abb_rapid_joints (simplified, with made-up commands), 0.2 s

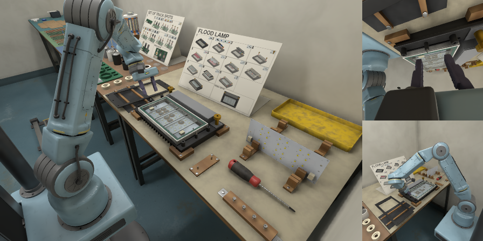R joints -16 28 30 102 -62 97 -56, 437 202 87, -4 -50 -86, 100 -7 0, 40. Torso joints 336. Base. Camera 99 -479 499, 48 63 -61, 78 -63 -3
MoveAbsJ [-15.8,27.6,30.2,102.4,-62.1,96.8,-55.8], v10, fine, tool0;
g_MoveTo 40.4;
Set_torso [335.7];
Set_base [0.0,0.0,0.0];

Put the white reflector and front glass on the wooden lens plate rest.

MoveAbsJ [-15.6,28.1,30.0,103.4,-61.9,95.2,-54.5], v20, fine, tool0;
Set_base [0.0,0.2,0.0];
